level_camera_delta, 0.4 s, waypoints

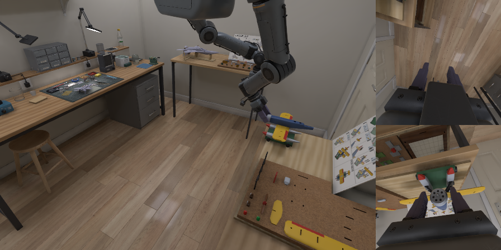R 447 597 1000, 58 75 -32, 49 -1 87, 56. L 427 544 1235, 0 100 0, -92 0 39, 48. Base. Camera 1534, 1 55 84, 100 -1 0

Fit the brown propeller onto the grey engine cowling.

R475470507499498501500 B500500500
